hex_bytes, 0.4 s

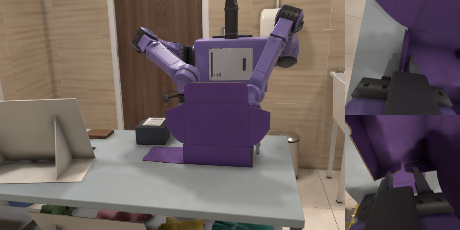R 42 411 1223, 0 100 -2, -24 -2 -97, 53. L 258 453 1152, -11 82 -56, -97 4 24, 28. Base. Camera 493, -1 26 96, 100 4 0

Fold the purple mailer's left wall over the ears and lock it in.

80B7FA7A98008008006DC80A80A8017BE8107B8C7A800800800
